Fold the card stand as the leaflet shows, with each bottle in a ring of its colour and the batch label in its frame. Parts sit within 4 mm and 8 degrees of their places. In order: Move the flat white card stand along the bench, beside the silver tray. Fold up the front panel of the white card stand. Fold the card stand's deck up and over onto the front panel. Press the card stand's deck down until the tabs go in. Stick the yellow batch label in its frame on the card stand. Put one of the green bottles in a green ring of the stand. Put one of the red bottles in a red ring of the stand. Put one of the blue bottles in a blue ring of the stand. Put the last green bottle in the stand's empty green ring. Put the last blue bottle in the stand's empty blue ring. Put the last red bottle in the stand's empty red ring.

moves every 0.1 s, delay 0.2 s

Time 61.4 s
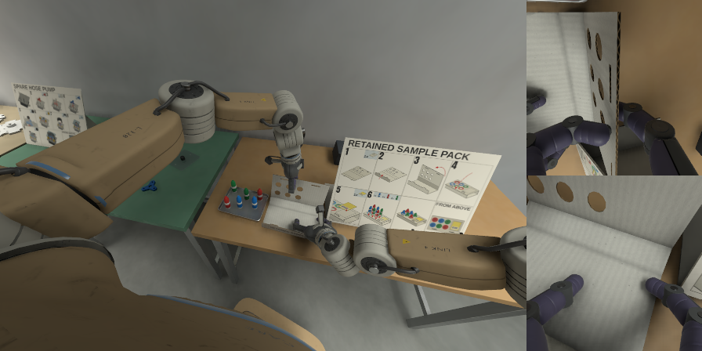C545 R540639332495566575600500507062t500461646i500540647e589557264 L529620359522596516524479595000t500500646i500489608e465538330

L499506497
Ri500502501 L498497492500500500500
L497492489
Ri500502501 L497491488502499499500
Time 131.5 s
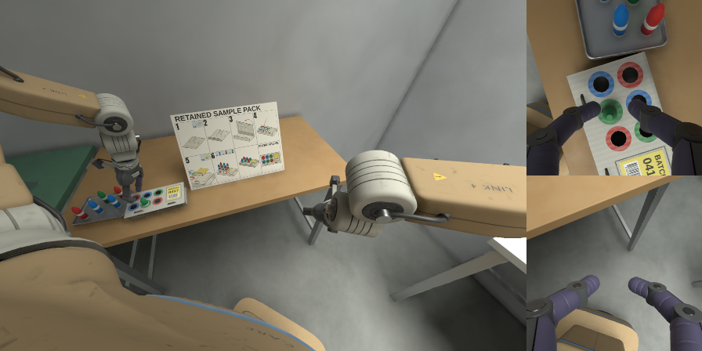C545 R542610320510584553598499482028t500477646i500522646e582533269 L386619348469595501497498600027t500522646i500479647e389516312

L467493511500527502500
L466493513501528502500
L466493513501528503500
L467493511501526503500
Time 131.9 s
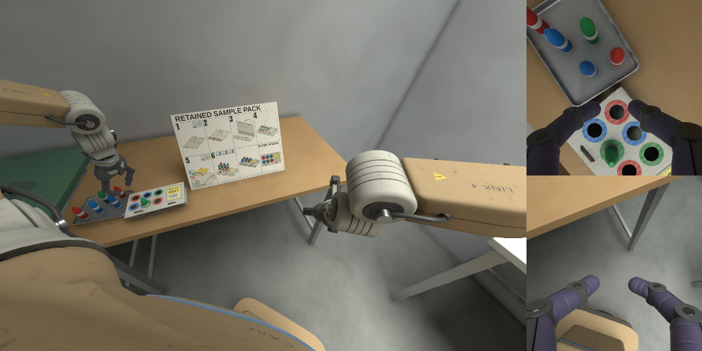C545 R542610320510584553598499482028t500477646i500522646e583533269 L371617355472595513540499592027t500522646i500479647e382515303

L479495506501517503500
hold
hold
hold
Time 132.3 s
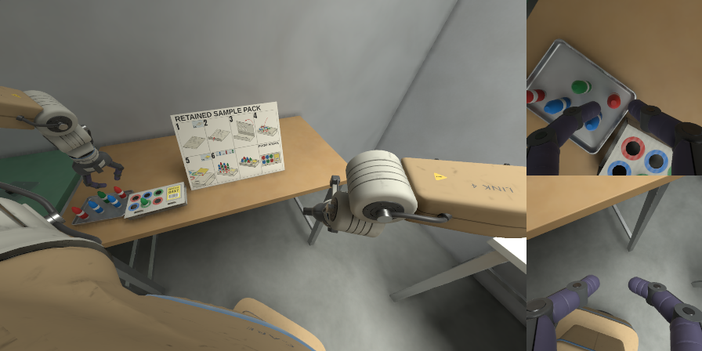C545 R543610320510584553598499482028t500477646i500522646e583533269 L360615359474594522565500576027t500522646i500479647e381514300

hold
hold
L501498498
hold
L501498498
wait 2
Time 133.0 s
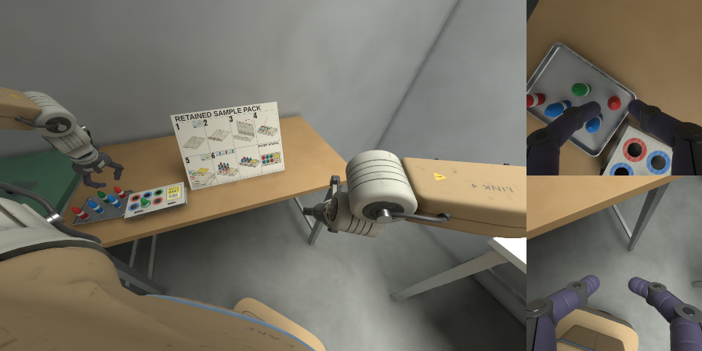C545 R543610320510584553598499482028t500477646i500522646e583533269 L360615359474594522565500576027t500522646i500479647e381513300

L501510498t500504500i500496500
L501522498
L501528498t500503500i500497500
L501525498
L501515498500500500500
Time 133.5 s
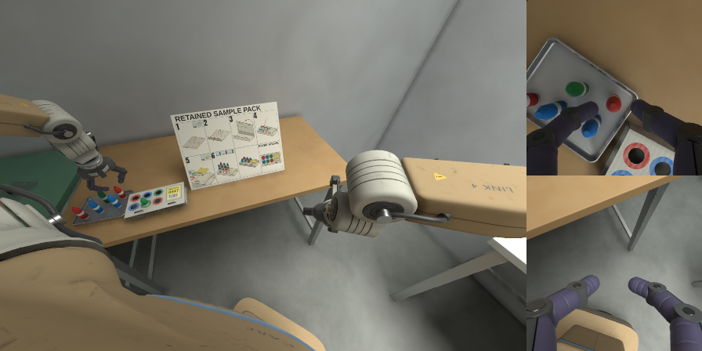C545 R542610320510584553598499482028t500477646i500522646e582533269 L361623359474594522565500576034t500526646i500475647e379519302

hold
hold
hold
L500498498
hold
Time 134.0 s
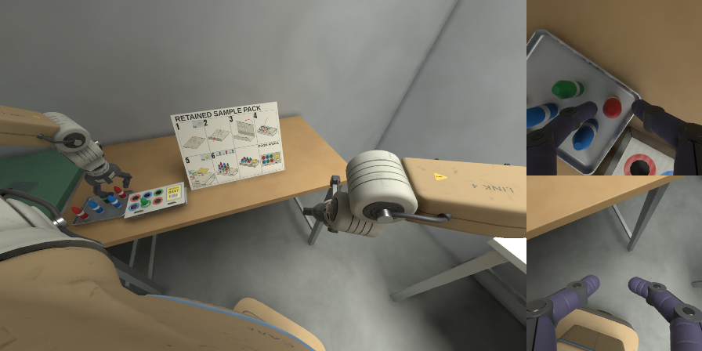C545 R543610320510584553598499482028t500477646i500522646e583533269 L361627359474594522565500576034t500526646i500475647e379523303

L500498497
hold
L500497498
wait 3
Lt500495500i500505500
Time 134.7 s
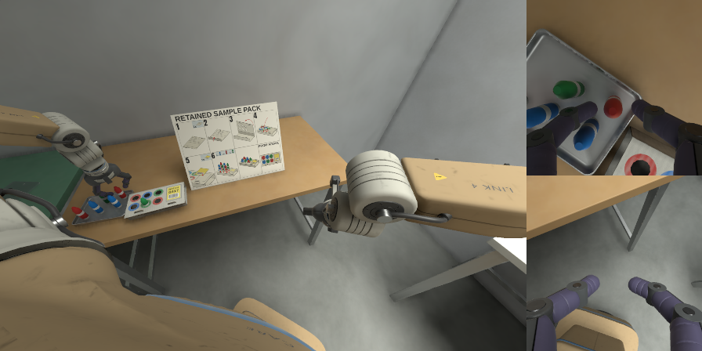C545 R543610320510584553598499482028t500477646i500522646e583533269 L361627359474594522565500576034t500526646i500475647e379523303

hold
Lt500495500i500505500
Lt500495500i500505500
Lt500495500i500505500
Lt500495500i500505500
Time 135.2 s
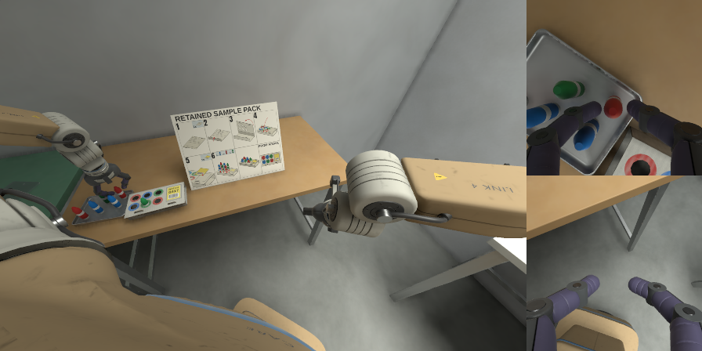C545 R543610320510584553598499482028t500477646i500522646e583533269 L361627359474594522565500576023t500520646i500480647e379523303

Lt500495500i500505500
Lt500499500i500502500
Lt500496498i500508497
Lt500492496i500514494
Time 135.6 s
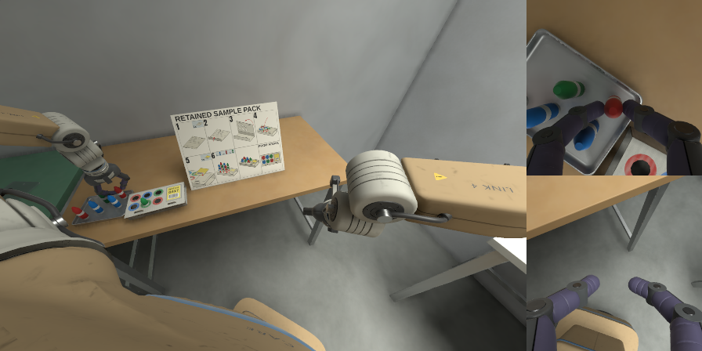C545 R543610320510584553598499482028t500477646i500522646e583533269 L361627359474594522565500576016t500516647i500483647e379523303

Lt500489495i500517492
Li500516493
L500489498
L500473498
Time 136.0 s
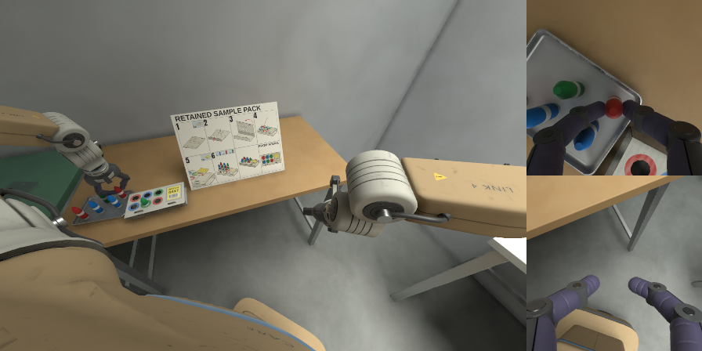C545 R543610320510584553598499482028t500477646i500522646e583533269 L361627359474594522565500576013t500515645i500485646e379523303

L501460498
L503456497
L512463493500503500500
L527476488500508500500
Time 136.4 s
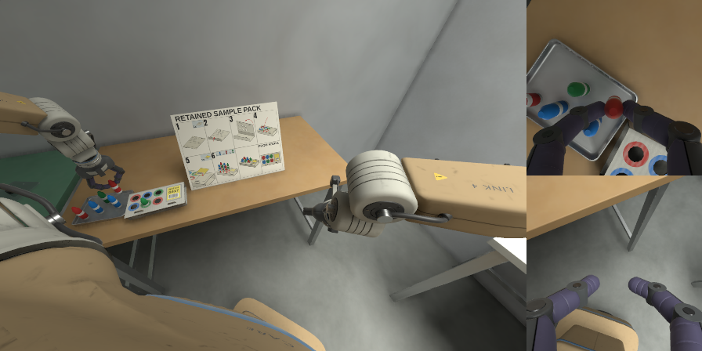C545 R543610320510584553598499482028t500477646i500522646e583533269 L361614359474594522565500576013t500515645i500485646e381512300

L537490485499511500500
L539501485499512500500
L530512488500509499500
L516522493
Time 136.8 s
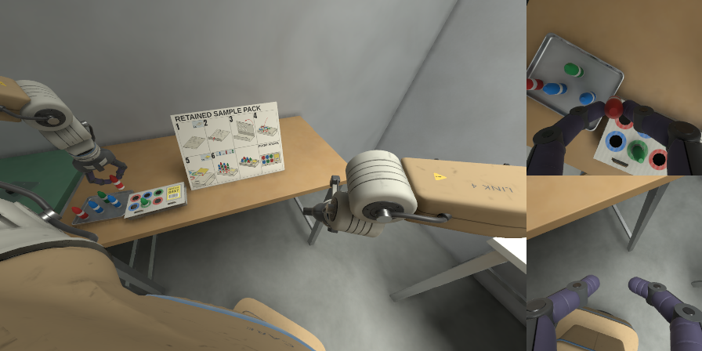C545 R542610320510584553598499482028t500477646i500522646e582533269 L374609354477594525575501566013t500515645i500485646e382505297

L505521496
L501510498
hold
hold
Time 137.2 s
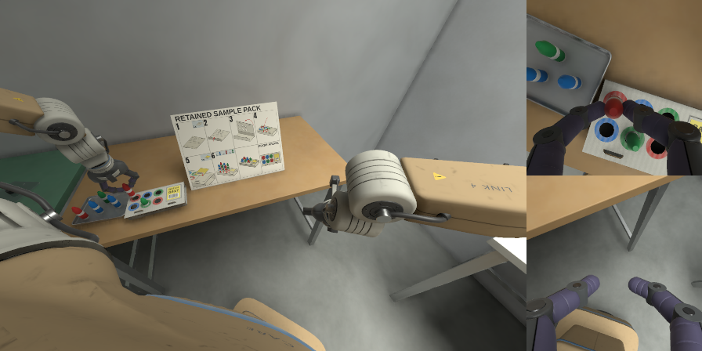C545 R542610320510584552598499482028t500477646i500522646e582533269 L378617353479594526577500563013t500515645i500485646e381510298

hold
hold
hold
L501498499
L501498499
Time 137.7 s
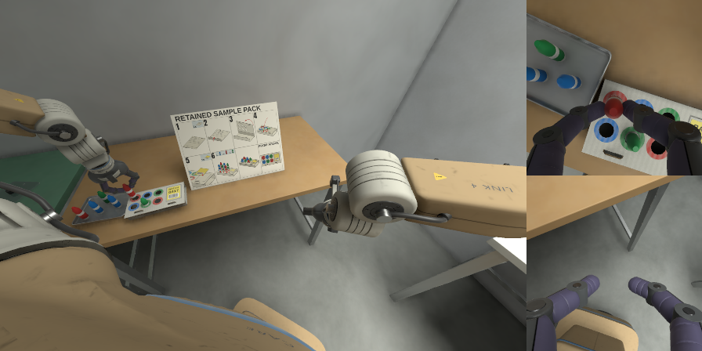C545 R542610320510584553598499482028t500477646i500522646e582533269 L378617353479594526577500563013t500515645i500485646e381510298

hold
hold
L500502498
L501506497
L501509498
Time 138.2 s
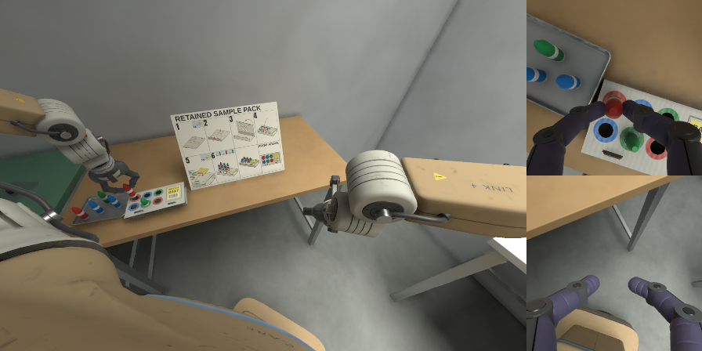C545 R542610320510584553598499482028t500477646i500522646e582533269 L378617353479594526577500563013t500515645i500485646e381510298

L501509499
L500511498
L500513498
L500515499
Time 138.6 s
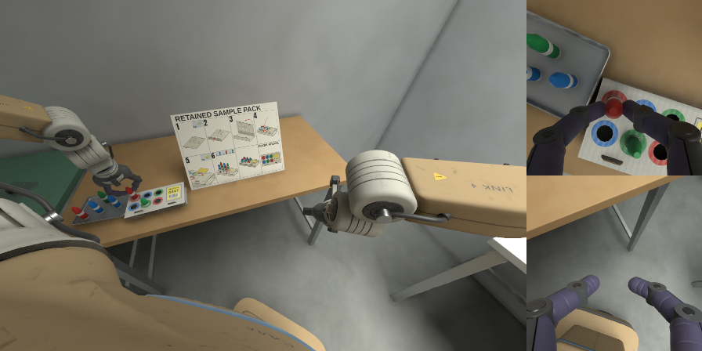C545 R542610320510584553598499482028t500477646i500522646e582533269 L379621353479594526577500563013t500515645i500485646e380513299

L500514499
L500507499
L501501498
hold
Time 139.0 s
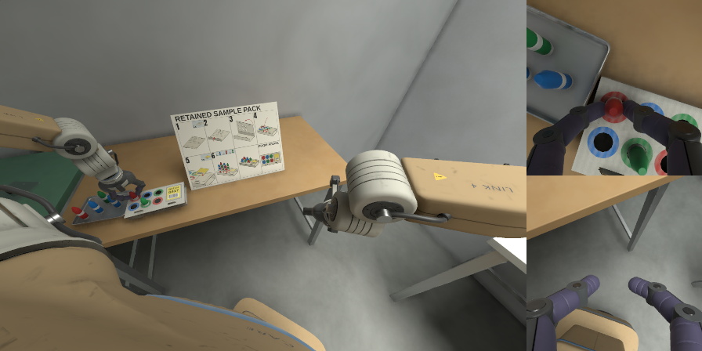C545 R542610320510584553598499482028t500477646i500522646e583533269 L378628353479594526577500563013t500515645i500485646e379519301

hold
Lt500492497i500512495
Lt500497499i500504499
Lt500501500i500499500
Lt500503500i500497500
Lt500505500i500496500
hold
Li500497500
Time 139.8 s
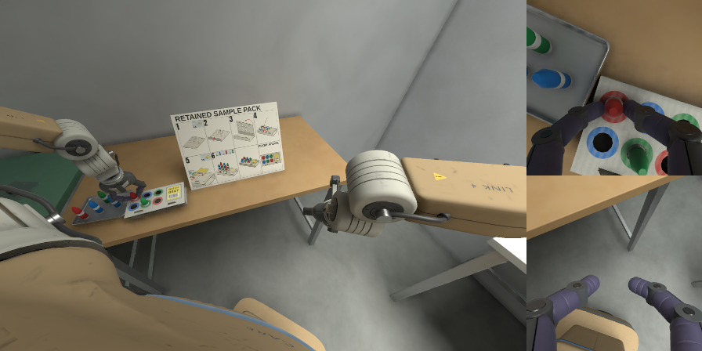C545 R542610320510584553598499482028t500477646i500522646e582533269 L378628353479594526577500563018t500517646i500483646e379519301

Lt500502500
L500496499
L500486499i500499500
L498476498
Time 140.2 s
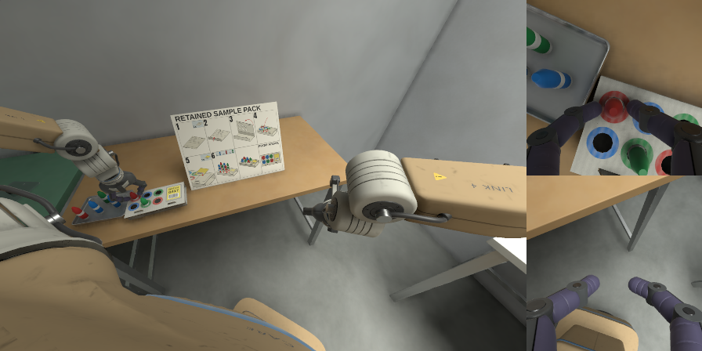C545 R542610320510584553598499482028t500477646i500522646e582533269 L378628353479594526577500563025t500521646i500479646e379519301

L488474495500497500500
L475476492500493500500
L461481489500489500500
L456485488500487500500
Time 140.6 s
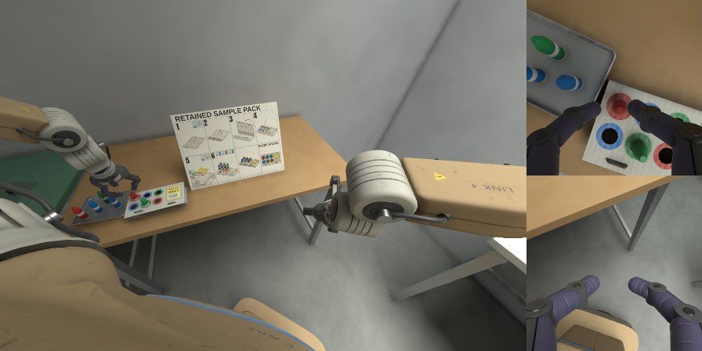C545 R542610320510584553598499482028t500477646i500522646e582533269 L373619351477594525574500567026t500522646i500479646e380510298

L469491491500491501500
L489495495
hold
L501498499500500500500
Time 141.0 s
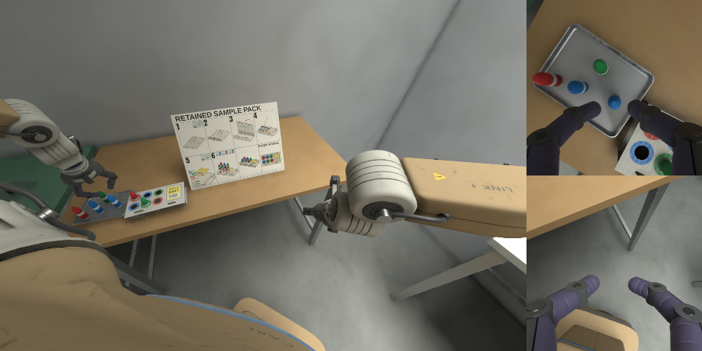C545 R543610320510584553598499482028t500477646i500522646e583533269 L361615348474594523566500576026t500522646i500479646e380507295

hold
hold
L501510499t500504500i500496500
L501522499
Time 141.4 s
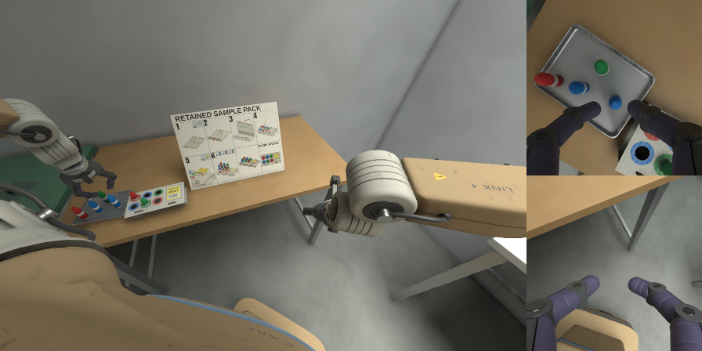C545 R543610320510584553598499482028t500477646i500522646e583533269 L361615348474594522565500576026t500522646i500479646e380507295

L500528500
L500525500
L500515499
hold
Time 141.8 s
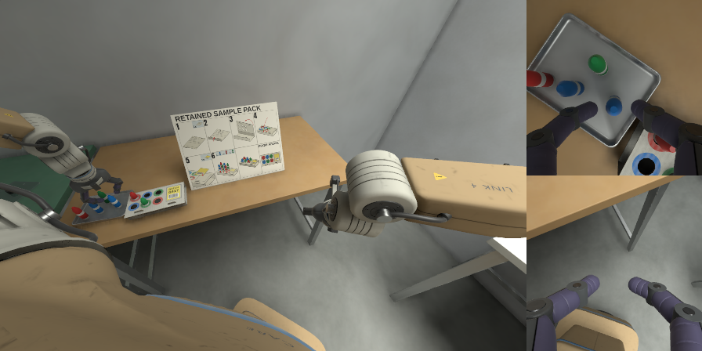C545 R542610320510584553598499482028t500477646i500522646e583533269 L361626349474594522566500576034t500525646i500475647e378516298

hold
hold
hold
Lt500496500i500505500
hold
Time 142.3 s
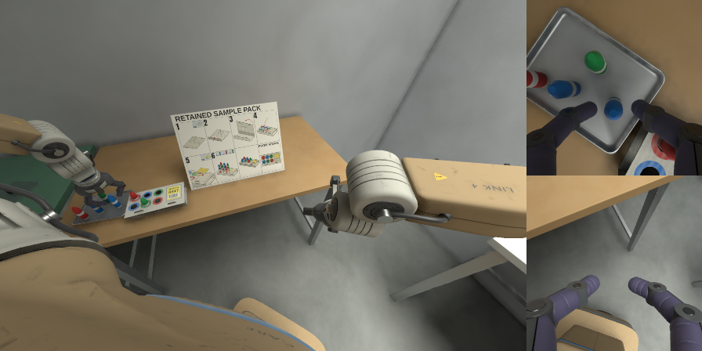C545 R543610320510584553598499482028t500477646i500522646e583533269 L361627349474594522566500576034t500525646i500475647e378517298

Lt500496500i500505500
Lt500496500i500505500
Lt500496500i500505500
Lt500496500i500505500
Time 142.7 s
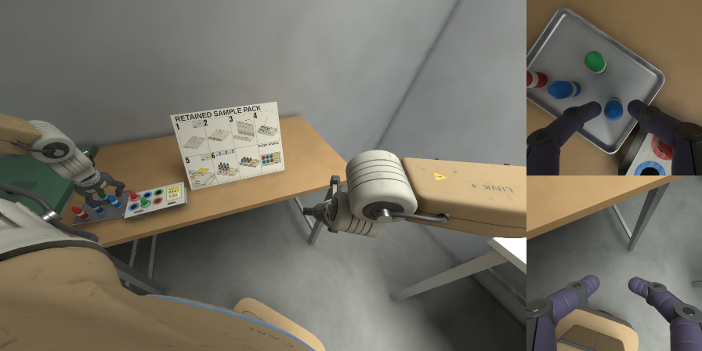C545 R543610320510584553598499482028t500477646i500522646e583533269 L361627349474594522566500576024t500521646i500480647e378517298

Lt500496500i500505500
Lt500496500i500505500
Lt500500501i500502499
Lt500497499i500508497
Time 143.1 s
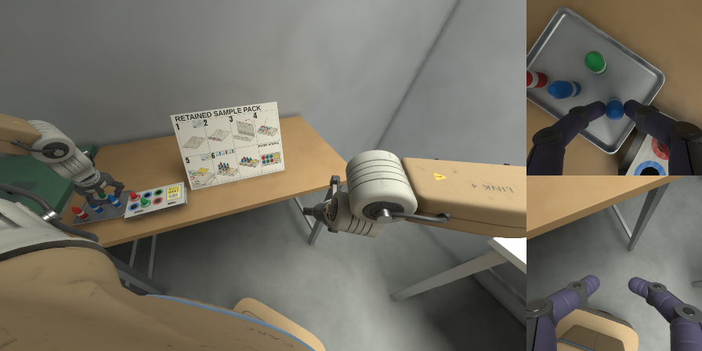C545 R543610320510584553598499482028t500477646i500522646e583533269 L361627349474594522566500576016t500517646i500484647e378517298

Lt500492496i500513494
Lt500489495i500516493
L500495499i500515494
L500479499t500490496i500515494
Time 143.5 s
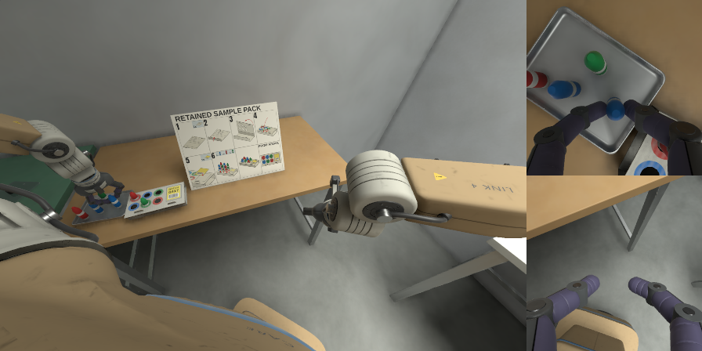C545 R543610320510584553598499482028t500477646i500522646e583533269 L361627349474594522566500576013t500516645i500486646e378517298

L501462499
L503453499
L507452500500499500500
L519457503500496500500
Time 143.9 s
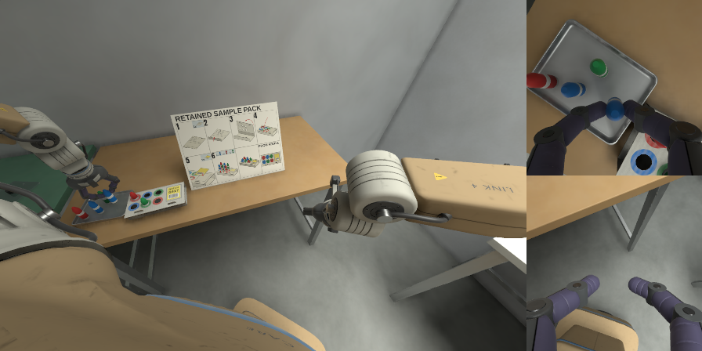C545 R543610320510584553598499482028t500477646i500522646e583533269 L361615349474594523566500575013t500516645i500486646e380507295

L533465508500494500500
L544480511499492500500
L548497512499491500500
L545516511500491500500e519513536
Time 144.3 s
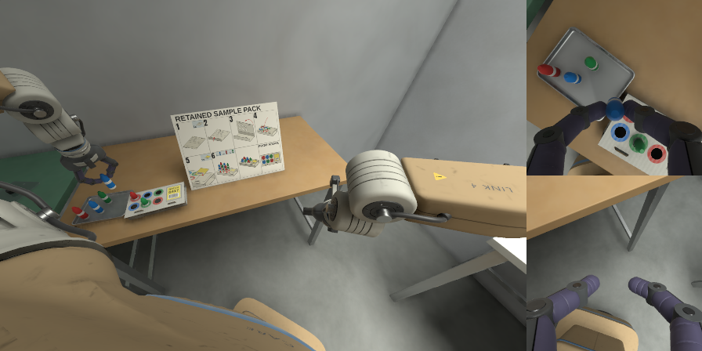C545 R543610320510584553598499482028t500477646i500522646e583533269 L370601352473594521561500579013t500516645i500486646e384500294

L535529509500493500500e517520536
L521534504e510523528
L509531500
L502519498501500499500
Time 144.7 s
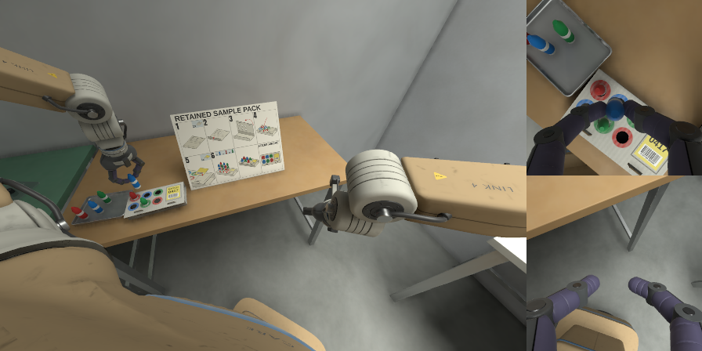C545 R542610320510584553598499482028t500477646i500522646e582533269 L387611356470594517551501586013t500516645i500486646e392505309

hold
hold
hold
hold
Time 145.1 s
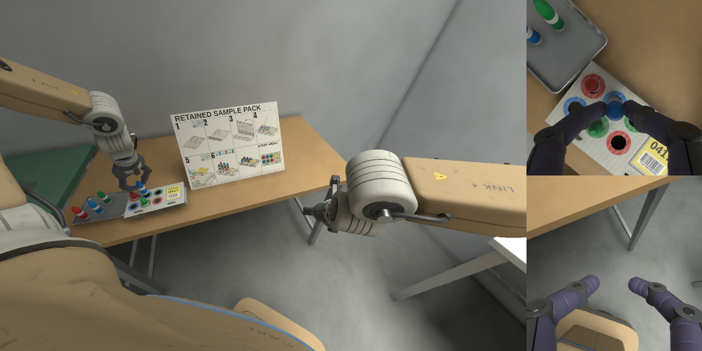C545 R542610320510584553598499482028t500477646i500522646e582533269 L388617356471594517551500586013t500516645i500486646e392509311

hold
L499502499
L499506498500500499500
L499509498
L500510498
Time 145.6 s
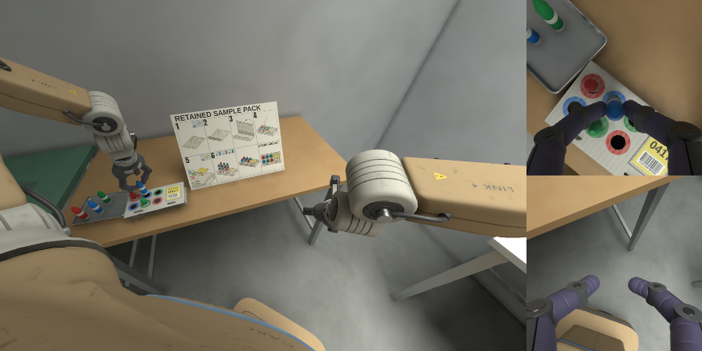C545 R542610320510584553598499482028t500477646i500522646e582533269 L388618356471594517551500586013t500516645i500486646e392510311

L500511499
L500513499
L501514499
L501513498
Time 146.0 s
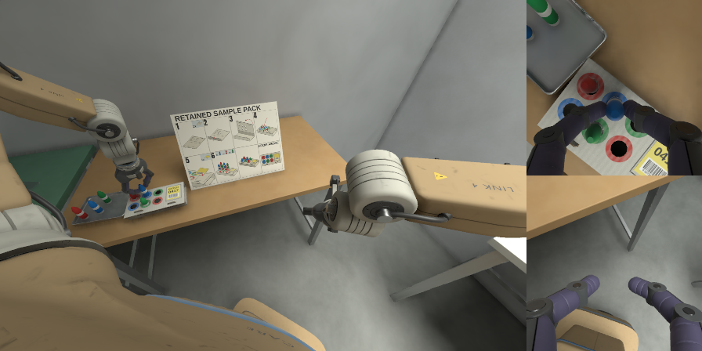C545 R542610320510584553598499482028t500477646i500522646e582533269 L387623356471594517551500586013t500516645i500486646e392514313

L500508498
hold
hold
hold
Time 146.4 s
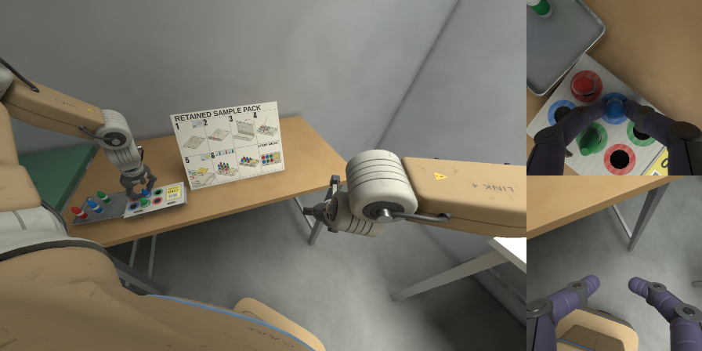C545 R542610320510584553598499482028t500477646i500522646e582533269 L387628356471594517551500586013t500516645i500486646e392517315

Lt500492497i500512496
Lt500497499i500504499
Lt500501500i500499500
Lt500503500i500497500
Lt500505500i500496500
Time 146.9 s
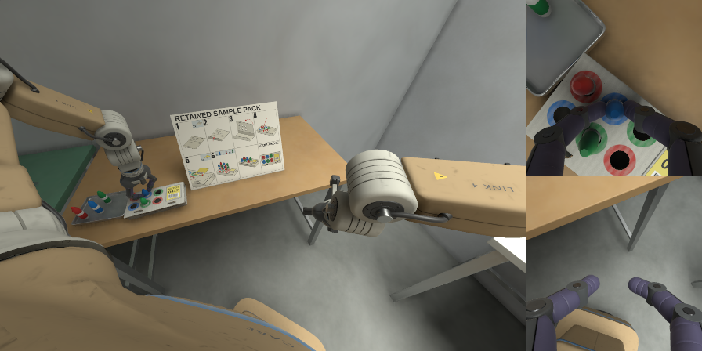C545 R542610320510584553598499482028t500477646i500522646e582533269 L387628356471594517551500586015t500516645i500485647e392517315

hold
Lt500502500i500496500
Lt500501500
L500496499
L500486499
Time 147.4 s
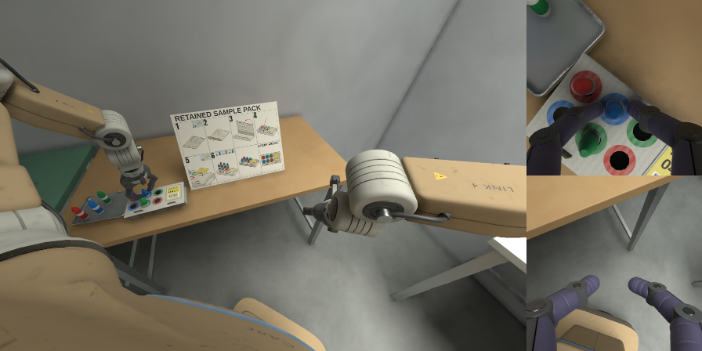C545 R542610320510584553598499482028t500477646i500522646e582533269 L387628356472594517551500586024t500521645i500481646e392517315

L499477498i500499500
L490475497500503500500t500501501
L478480496500506500500
L463486496500509500500
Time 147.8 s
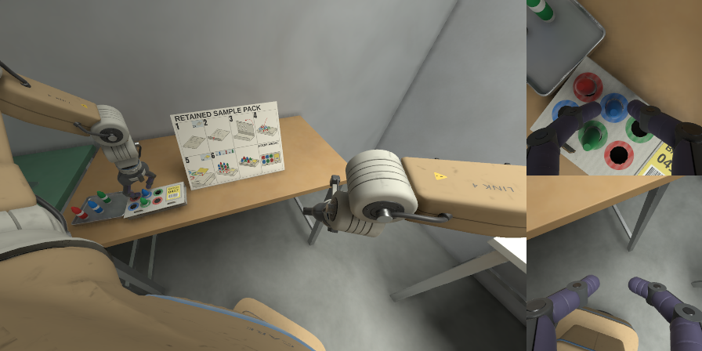C545 R542610320510584553598499482028t500477646i500522646e582533269 L387622356472594518552500586026t500521645i500479646e390512311

L452491495500512501500
L447493494500514501500
L446492494500514501500
L446492494500513501500
